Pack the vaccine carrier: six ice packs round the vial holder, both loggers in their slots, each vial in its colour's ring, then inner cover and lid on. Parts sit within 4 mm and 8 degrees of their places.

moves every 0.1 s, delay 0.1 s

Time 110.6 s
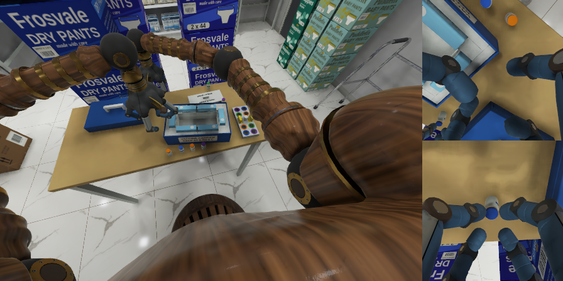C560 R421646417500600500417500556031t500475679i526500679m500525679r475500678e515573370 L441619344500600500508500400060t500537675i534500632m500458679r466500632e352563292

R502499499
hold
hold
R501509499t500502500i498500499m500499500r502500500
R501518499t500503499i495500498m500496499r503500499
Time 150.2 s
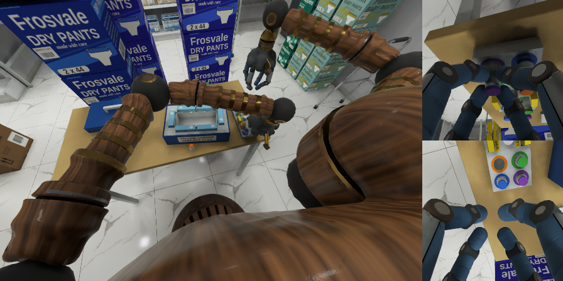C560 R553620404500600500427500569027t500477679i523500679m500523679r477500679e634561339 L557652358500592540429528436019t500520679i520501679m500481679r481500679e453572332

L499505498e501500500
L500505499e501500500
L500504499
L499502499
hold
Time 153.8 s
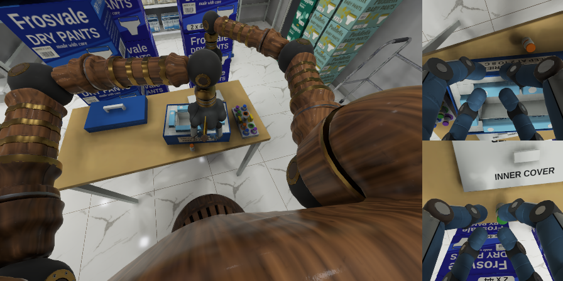C560 R497642449500600499417501556027t500477679i523500679m500523679r477500679e571570375 L494620331501600504426503433032t500526679i525500678m500474679r474500678e390560323

R493508505502499500500 L488502494
R498504501 L495502496
L498500498499500500500
hold
hold
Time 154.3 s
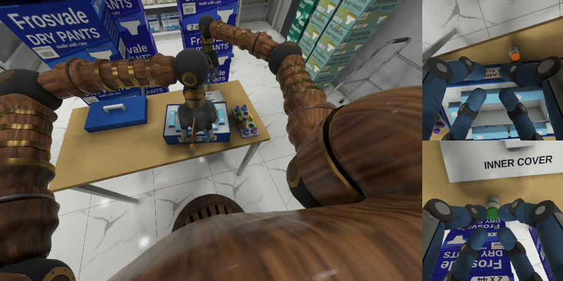C560 R493646452500600500416500555027t500477679i523500679m500523679r477500679e565572376 L487620328500600500426500433032t500526679i526500678m500474679r474500679e384561320

R499509499
R499518499e491507501
R500519499e491509501
R500513499e492508501
R500507498500500500500e494505500
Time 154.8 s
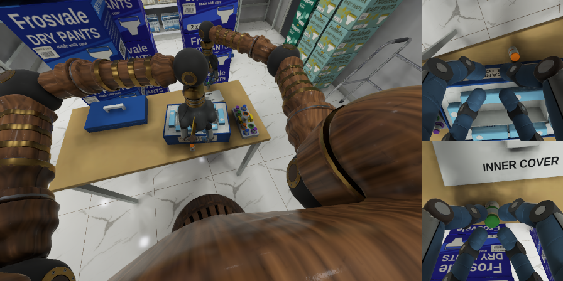C560 R493653453500600500416500555027t500477679i523500679m500523679r477500679e564574375 L487620328500600500426500433032t500526679i526500678m500474679r474500679e384561320

Re495502500
hold
hold
Rt500503500i496500500m500497500r504500500
Rt500505500i494500500m500495500r506500500
Ri494500499m500495500
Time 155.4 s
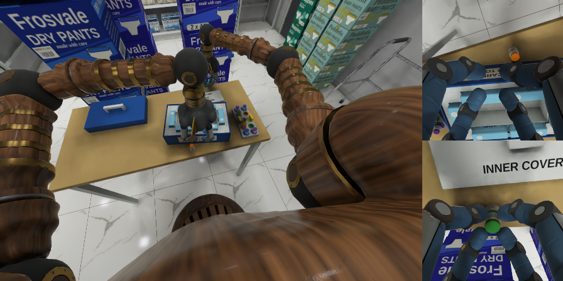C560 R493655452500600500416500555024t500479679i522500680m500522679r478500679e564575375 L487620328500600500426500433032t500526679i526500678m500474679r474500679e384561320

Rt500505500i493500499m500495500r506500499
Rt500501500i498500499m500499499r502500499
Rt500503498i494500497m500494497r507500497
R500498498t500504497i493500496m500493496r508500496 L499501498501500500500
R502493495 L493507498505500500500
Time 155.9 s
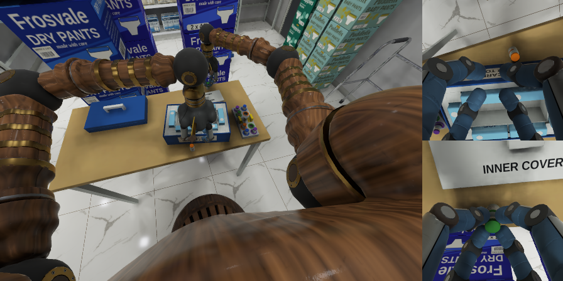C560 R493655452500600500416500555018t500482679i518500679m500519679r482500680e564575375 L487620328500600500426500433032t500526679i526500678m500474679r474500679e384561320

R506486490t500503498 L485514497511500500500
R513483479 L477526495518500499500
R521484468500501500500 L474536495523500499500
R527486462e544497490 L480539498523500499500e477517483
R529487460e544496487 L489537502521500499500e487518490
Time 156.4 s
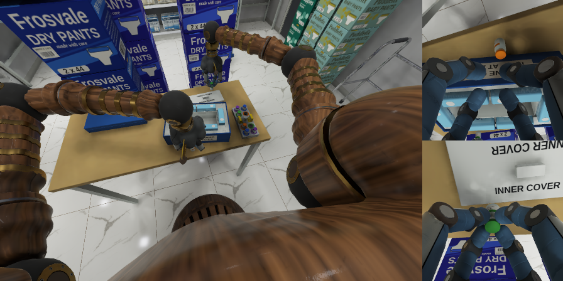C560 R503647440500600501417500556017t500482678i518500679m500518679r482500680e583573372 L477636329502594533426524437032t500526679i526500678m500474679r474500679e373568313

R529489460499501500500e541498485 L496532503516500499500e495521495
R529490459e539500484 L499527501511500499500e500520497
R529490458e538500482 L497518495506500500500
R529490458e536499481 L495508489
R529490458499501500500e534498480 L496502491
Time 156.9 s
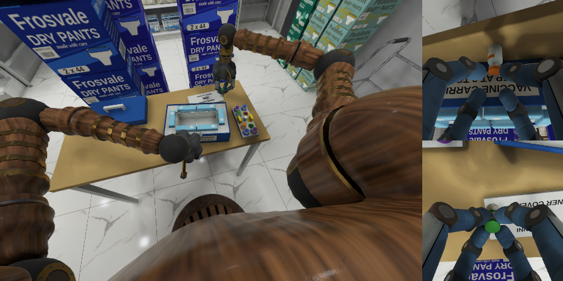C560 R517643420500600501417499556017t500482678i518500679m500518679r482500680e603572363 L475648329503587550426536442032t500526679i526500678m500474679r474500679e372575311

R528490459e534498478 L498500496
R529490459e533498476
R529491458e531499475
R529492458498501500500e529499474
R529493459e529498472
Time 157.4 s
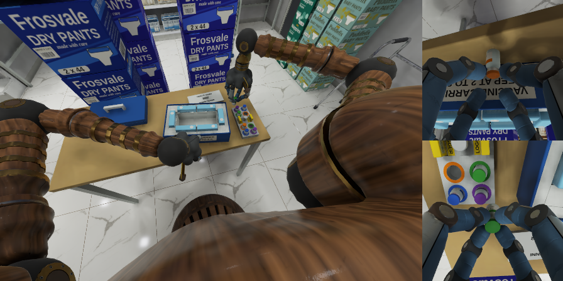C560 R533638397500600501418499557017t500482678i518500679m500518679r482500680e624570349 L474648328502587550426535442032t500526679i526500678m500474679r474500679e371576311

R529495459
R529498458499501499500
R528502459
R526507461e525504465
R521515470499501500500
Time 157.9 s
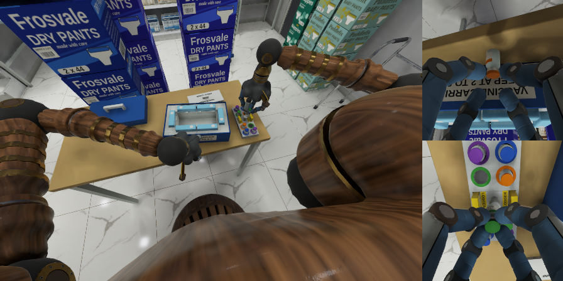C560 R550637375500600501419500559017t500482678i518500679m500518679r482500680e641570330 L474648328502587550426535442032t500526679i526500678m500474679r474500679e371576311

R514521480
R506520490 L499500499
R501514497
R499507499
hold
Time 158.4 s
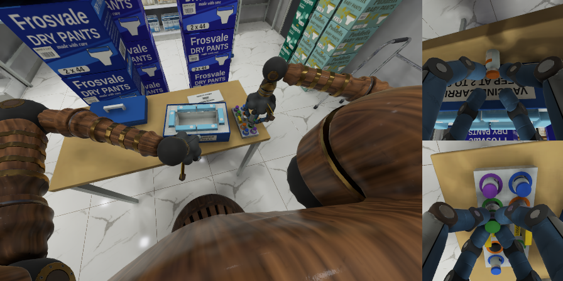C560 R555647368500600500419500559017t500482678i518500679m500518679r482500680e647576320 L474648328502587550426535442032t500526679i526500678m500474679r474500679e370576311

hold
hold
R500502499501500500500 L500503502500498500500
R500505500502500500500 L500508505500496500500
R500506500 L500510506500496500500
R499505499 L500510506501496500500
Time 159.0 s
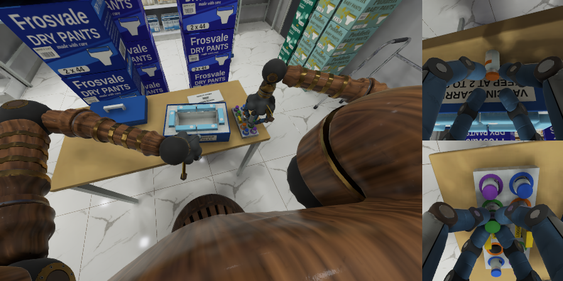C560 R555648368500600501419499559017t500482678i518500679m500518679r482500680e647577319 L474650329501587550428535440032t500526679i526500678m500474679r474500679e371578311

R499504499 L500511505501496500500
R500504499 L500510504500496500500
R500505499t500503499i494499497r508501496 L500508503
R500506499 L500506500
R499505499
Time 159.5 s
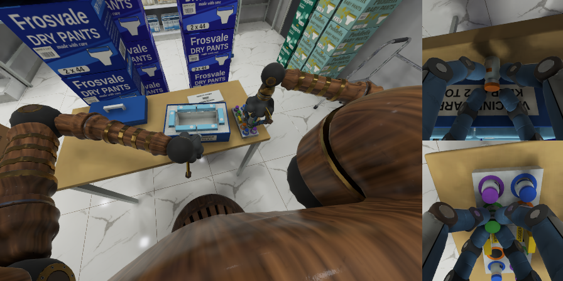C560 R555652368500600502419499559017t500482678i518500679m500518679r482500679e647579319 L474656333497587550432535435032t500526679i526500678m500474679r474500679e374582312

R499504499
hold
R500500499
hold
hold
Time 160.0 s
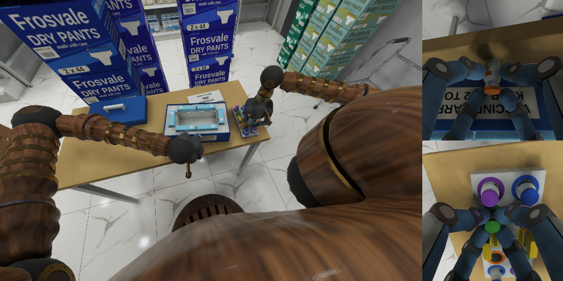C560 R555654368500600502419499559017t500482679i518499679m500518679r482500679e647581319 L474657333497587550432535435032t500526679i526500678m500474679r474500679e374583312

Rt500502499i495500498m500496498r506500497 Lt500498500i498500500m500503500r502500500
Rt500501499i498500499m500499499r502500499 Lt500495500i496500500m500505500r504500500
Rt500499500i501500500m500501500r499500500 Li496500500r504500500
Rt500499500i501500500m500501500r499500500 Lt500495500i495500500m500505500r505500500
Rt500498500i502500500m500502500r498500500 Lt500495500i495500500m500505500r505500500
Rt500497500i503500500m500502500r498500500 Lt500499500i495500500m500501500r505500500
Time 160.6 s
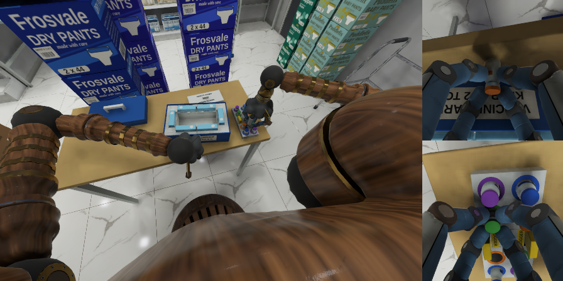C560 R555654368500600502419499559020t500481679i519499679m500520679r480500680e647581319 L474657333497587550432535435022t500520679i521500679m500479679r478500679e374583312

Rt500497500i504500500m500503500r497500500 L500500499t500499499i498500499m500503498r502500499
Rr497500500 Lt500496497i494500496m500508495r506500496
Rr497500500 Lm500508496
Li495500497
R499498498r499500499 L499498499m500506498
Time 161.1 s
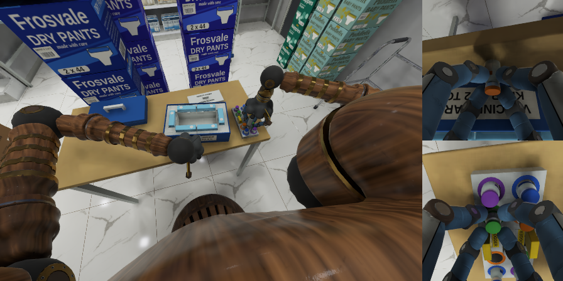C560 R555654368500600502419499559026t500477679i523499679m500523679r477500679e647581319 L474657333497587550432535435020t500519678i519500678m500480678r480500678e374583312

R499493498r500500499 L499490499e499492501
R500488500 L500480499500499500500e500488503
R503482506i500501499 L501467499500498500500e502483505
R506479513 L502457501500496500500e505478508
R509478521e499484506 L509454506500493500500e516480514
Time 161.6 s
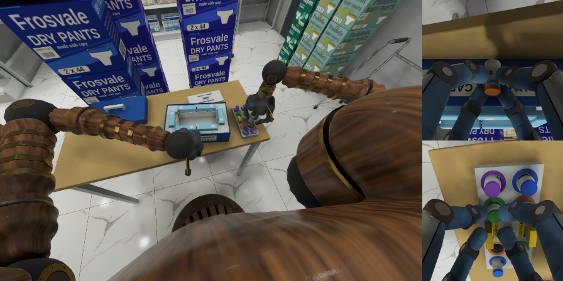C560 R556648371500600502419499559026t500477679i523500679m500523679r477500679e647578319 L474646333496587550434535434020t500520678i520500678m500480679r480500678e374578313

R511480525e498484507 L517456511500491500500e528477520
R513481528 L526465518501490500500e539459525
R513482529500500500500 L533474524501490500500e545446524
R513482529 L538483527500490500500e550451521
R513483529 L540491528500490500500e551467518
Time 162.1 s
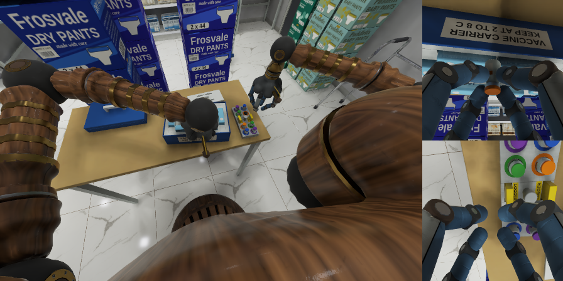C560 R563637386500600501419499559026t500477679i523500678m500523679r477500679e646569322 L487626342488587548447535423020t500520678i520500678m500480679r480500678e391557324

R513484530 L539498529501490500500e550485515
R513485530500500500500 L539503529501491499500e547502512
R513484530 L539504529501491499500e546511511
R513484530 L540504529501491500500e548510509
R513485530 L540506528501491500500e549509506
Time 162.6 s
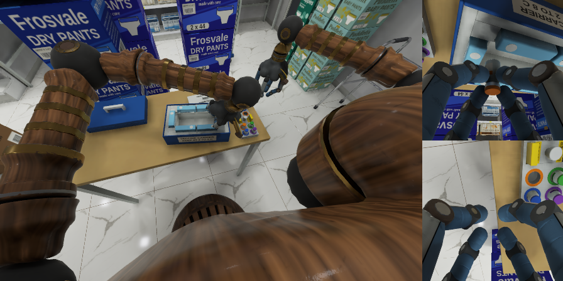C560 R570630403500600500419500559026t500477679i523500678m500523679r477500679e643565327 L509627359478587545463535414020t500520678i520500678m500480679r480500678e419552332

R514486529 L540508528501491499500e548514504
R513484530 L539508529501491499500e548512501
R513486530 L538509528501491499500e552512499
R512488528500500499500 L538511528501491500500e553515495
R511488525 L537513528501491500500e555514492
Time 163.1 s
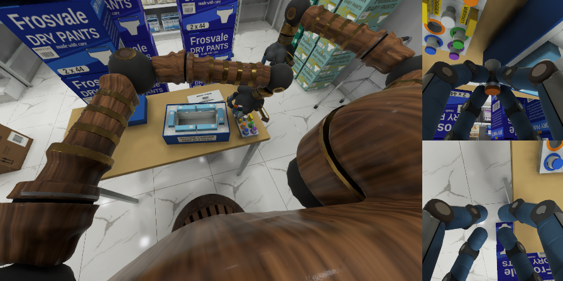C560 R579621423500600500419500559026t500477679i523500678m500523679r477500679e637558336 L534631377469587539482534408020t500520678i520500678m500480679r480500678e453557333

R509493520e493498507 L535518526501491499500e555519489
R507493516e495498505 L532518525502492499500i495501497m499506497r504499498e554518486
R504499510 L524526518502493500500e546521484
R502502506 L516528512502494500500
L507526506502496500500
